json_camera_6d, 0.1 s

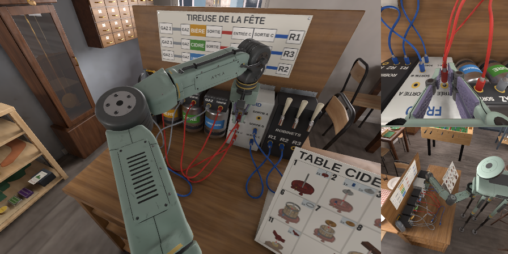R 187 -38 632, 8 64 76, -93 -24 29, 15. Base. Camera 564, 0 -78 -63
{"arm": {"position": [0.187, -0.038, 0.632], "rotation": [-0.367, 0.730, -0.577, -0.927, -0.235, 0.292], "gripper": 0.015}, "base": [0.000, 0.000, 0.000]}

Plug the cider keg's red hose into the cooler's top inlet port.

{"arm": {"position": [0.190, -0.042, 0.637], "rotation": [-0.363, 0.731, -0.578, -0.929, -0.233, 0.289], "gripper": 0.000}, "base": [0.000, 0.000, 0.000]}
